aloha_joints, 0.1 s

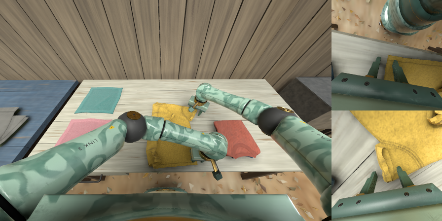R joints 66 24 -80 62 86 -81 92, 580 -192 796, 14 1 -99, 49 87 8, 55. L joints 68 -21 -110 72 95 -93 129, 280 -159 794, 1 6 -100, 0 100 6, 34. Torso joints 352. Base. Head 0 52. Camera 136 0 1381, 61 0 -79, 0 -100 0
[1.184, -0.371, -1.913, 1.250, 1.656, -1.631, 2.245, 0.31, 1.158, 0.425, -1.397, 1.081, 1.494, -1.411, 1.611, 0.50, 0.352, 0.000, 0.000, 0.000, -0.001, 0.909]

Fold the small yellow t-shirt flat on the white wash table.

[1.185, -0.363, -1.915, 1.259, 1.653, -1.628, 2.246, 0.24, 1.155, 0.435, -1.398, 1.098, 1.482, -1.403, 1.617, 0.37, 0.351, 0.000, 0.000, 0.000, 0.000, 0.909]
